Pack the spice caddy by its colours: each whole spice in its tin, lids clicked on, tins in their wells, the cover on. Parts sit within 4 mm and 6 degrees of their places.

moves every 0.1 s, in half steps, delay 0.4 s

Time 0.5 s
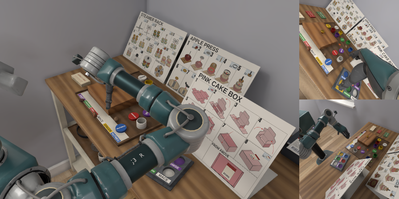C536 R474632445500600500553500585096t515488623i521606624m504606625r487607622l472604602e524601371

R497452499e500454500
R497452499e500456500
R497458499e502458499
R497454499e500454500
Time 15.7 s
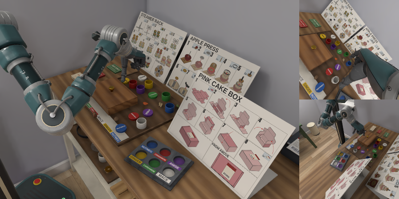C536 R486632482500600500553500585057t515496624i515593626m506543574r491540566l479539560e434620401

R581574536t500506500i500492499l500501499
R581574534t500501500i500499500l500501500
R579576534t500501500i499500500
R577572532t500502500i500503500
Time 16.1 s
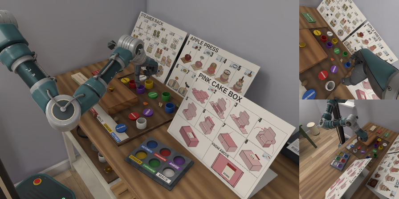C536 R501646489499600500553501585042t515506624i516583625m506543574r491540566l479539560e440619408

R570566529
R552548523i500501500
R533532515
R515514508
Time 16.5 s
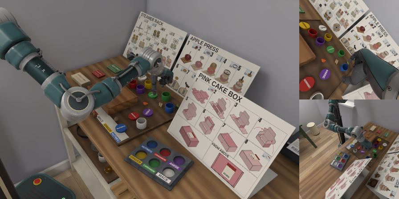C536 R518661496499600500553501585036t515510624i515580625m506543574r491540566l479539560e447620422

hold
hold
hold
hold
